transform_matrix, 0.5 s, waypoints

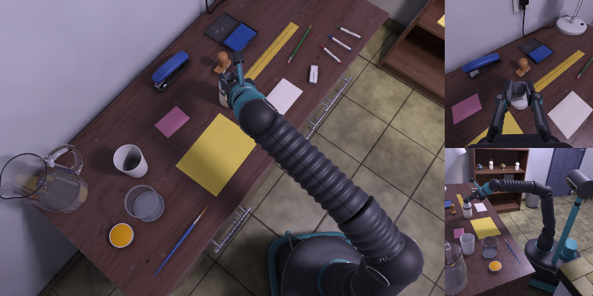R 650 352 140, 79 15 -59, 18 -98 0, 24. Camera 205 414 871, 32 -3 -95, -10 -99 0
matrix: 0.579 0.185 0.794 0.650 0.108 -0.983 0.150 0.352 0.808 -0.002 -0.589 0.140; gripper: 0.024

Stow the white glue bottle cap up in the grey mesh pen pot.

matrix: 0.562 0.284 0.777 0.604 0.169 -0.959 0.229 0.390 0.810 0.003 -0.586 0.223; gripper: 0.000
